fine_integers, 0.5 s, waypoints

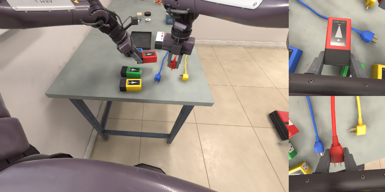R 580 -2 899, 0 0 -100, -9 -100 0, 27. L 627 169 874, 21 -53 -82, -93 -36 0, 49. Camera 129 19 1238, 59 14 -80, 24 -97 0
58025,-181,89860,-31347,1482,29,2671,62683,16893,87368,22328,-15375,7055,4940

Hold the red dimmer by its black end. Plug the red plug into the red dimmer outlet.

58676,-62,94909,-31137,4062,74,15,54594,12845,90862,25191,-11727,7953,3981
